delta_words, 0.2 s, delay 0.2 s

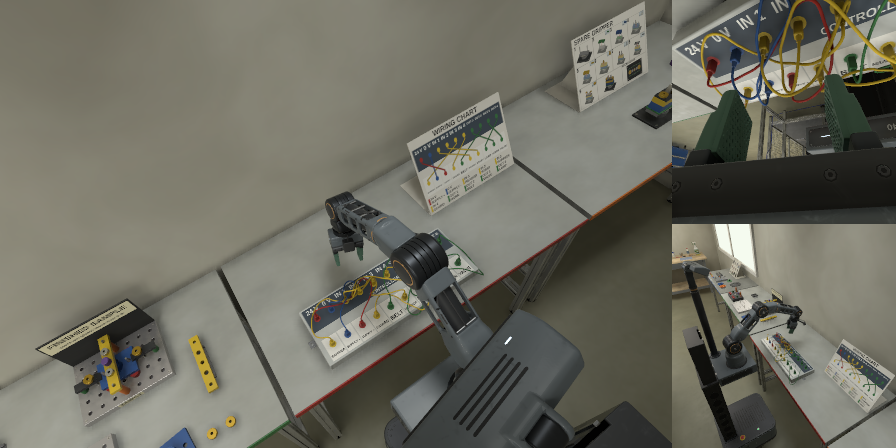R -108 1087 653, 0 95 -31, 97 8 24, 61. Base. Camera 1287, -11 81 58, 99 13 0

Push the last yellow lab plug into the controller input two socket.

R left 5 up 84 away 12 tipaway 18 cw 3 tipleft 11 open 32
